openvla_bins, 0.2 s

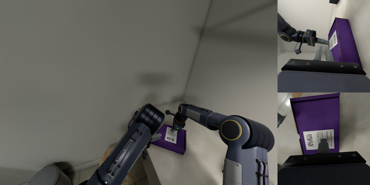R 244 275 758, -16 78 61, 35 -53 77, 0. L 132 283 681, 92 -12 37, -10 85 52, 13. Base. Camera 760, 0 -82 -57

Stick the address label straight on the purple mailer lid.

122 137 112 128 128 128 0 111 113 122 129 126 131 31 128 128 128
